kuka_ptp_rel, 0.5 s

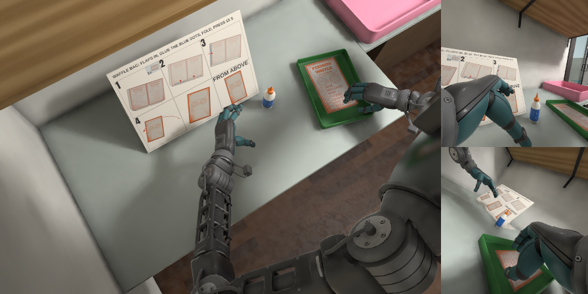R joints 17 72 -105 117 -76 -62 129, 238 -254 941, 44 12 -89, 85 26 46, 44, tips 15 17 125, 21 77 125, 4 76 125, -12 77 122. L joints 34 49 -80 93 7 17 81, 440 53 1006, -8 -76 -64, -82 42 -39, 96, tips 15 13 123, 21 -104 125, 4 -106 125, -13 -107 122. Torso joints 670. Base. Camera 195 457 2070, 23 -27 -94, -76 -65 0

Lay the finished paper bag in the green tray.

R: PTP_REL {A1 -2.83, A2 12.55, A3 -1.41, A4 14.15, A5 -4.60, A6 -1.58, A7 -2.13}
R: GRIP(44.8)
L: PTP_REL {A1 0.03, A2 0.05, A3 -0.02, A4 0.03, A5 0.00, A6 0.01, A7 0.02}
